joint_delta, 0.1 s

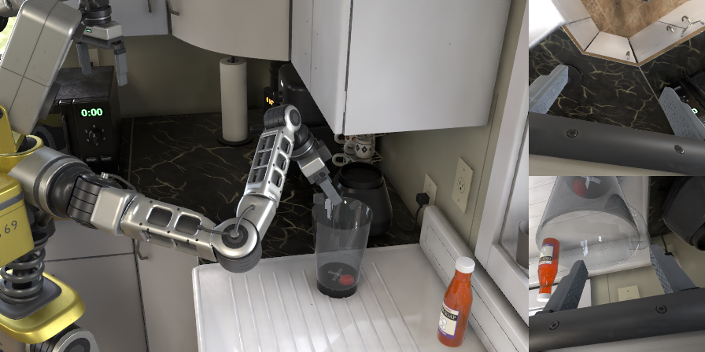R joints 57 74 -28 100 -124 104 -127, 455 -517 248, 38 -37 -84, 70 72 0, 74. L joints 158 7 -105 76 -24 103 -112, 279 -12 463, 0 0 -100, 0 100 0, 110. Torso joints 474. Camera -581 -1090 948, 70 51 -49, 59 -81 0

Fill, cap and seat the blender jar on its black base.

R601425385531455572630500 L501499501497501503500500 T498
